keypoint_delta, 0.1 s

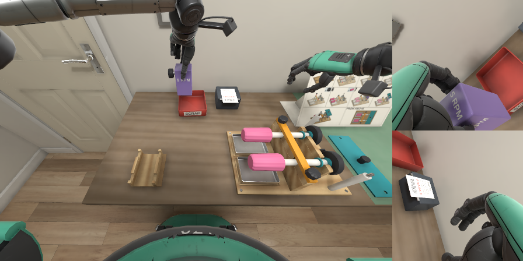R 353 251 398, 7 91 41, -69 -25 68, 41, tips 15 19 124, 24 75 126, 6 75 126, -10 40 66, -22 39 60. L -43 232 457, -22 98 1, -2 0 -100, 44, tips 15 -16 124, 24 -76 125, 6 -76 125, -10 -42 56, -22 -41 51. Base. Head 0 46. Camera 494, 0 78 62, 100 0 0

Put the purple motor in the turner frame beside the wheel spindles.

R501500500497499502504502496t500500500i500499499m500500500l500500500 L502499499499500516499500486t501476495i499512498m500512497r500500500l501501501 B493483500
